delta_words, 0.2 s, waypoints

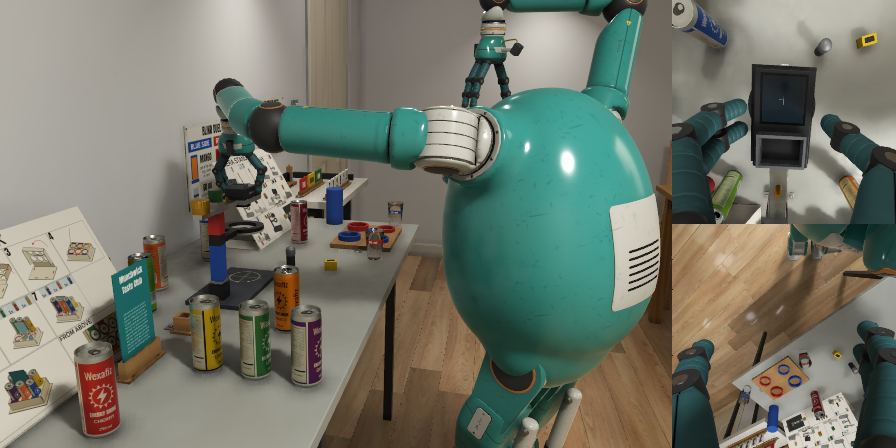R 368 61 1415, 0 100 0, -77 0 -64, 126, tips 0 -75 146, 12 74 147, -12 74 147. L -235 271 1412, 5 97 23, 97 1 -26, 67, tips 0 43 145, 12 -41 147, -12 -42 146. Base. Camera 523, 0 25 97, 100 0 0

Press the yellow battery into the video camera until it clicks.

R right 0 L up 28 near 2 ccw 1 close 6t500495500i500505500m500505500 B500500500
